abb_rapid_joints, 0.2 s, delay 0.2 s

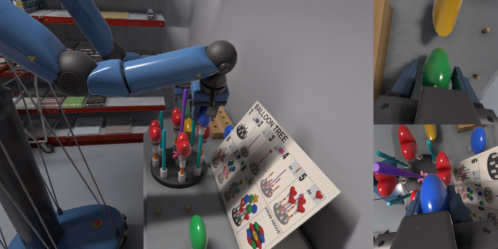R joints -19 42 62 25 -103 -84, 606 59 274, -14 40 -91, 95 32 0, 43. L joints 34 20 64 24 -91 -106, 497 389 77, 13 -40 -91, -95 -33 1, 63. Torso joints 838. Base. Camera 644 -562 622, -12 84 -53, 98 17 6
T_ROB_R: MoveAbsJ [-18.5,42.1,61.6,25.5,-102.8,-84.4], vmax, fine, tool0;
T_ROB_R: g_MoveTo 42.8;
T_ROB_L: MoveAbsJ [34.2,19.8,63.5,24.1,-90.5,-106.4], vmax, fine, tool0;
T_ROB_L: g_MoveTo 63.0;
Set_torso [837.5];
Set_base [0.0,0.0,0.0];

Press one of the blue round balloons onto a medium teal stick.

T_ROB_R: MoveAbsJ [-18.5,42.4,57.4,25.4,-99.3,-86.1], vmax, fine, tool0;
T_ROB_R: g_MoveTo 35.7;
T_ROB_L: MoveAbsJ [33.9,20.6,62.1,24.0,-90.0,-106.4], vmax, fine, tool0;
Set_base [-0.1,0.0,0.0];
